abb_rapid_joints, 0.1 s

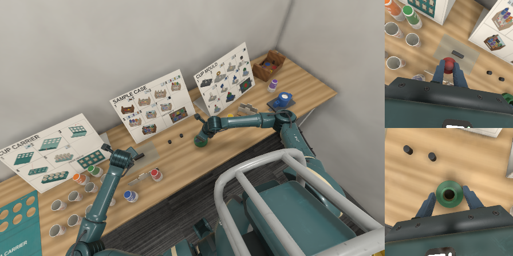R joints 72 36 -83 99 -120 69 36, 535 -98 64, 37 19 -91, 48 -87 1, 66. L joints 81 54 -74 102 -119 85 61, 557 292 180, 46 12 -88, 26 -97 0, 21. Torso joints 368. Base. Camera 111 114 936, 48 -20 -85, -50 -86 -8
T_ROB_R: MoveAbsJ [72.0,35.8,-82.7,98.7,-119.5,68.8,35.9], vmax, fine, tool0;
T_ROB_R: g_MoveTo 65.9;
T_ROB_L: MoveAbsJ [80.7,54.3,-74.2,102.4,-118.5,85.4,61.0], vmax, fine, tool0;
T_ROB_L: g_MoveTo 20.6;
Set_torso [368.0];
Set_base [0.0,0.0,0.0];

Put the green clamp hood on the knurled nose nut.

T_ROB_R: MoveAbsJ [71.9,36.1,-82.8,99.3,-119.7,68.8,36.3], vmax, fine, tool0;
T_ROB_L: g_MoveTo 0.5;
Set_base [-0.1,-0.3,0.0];
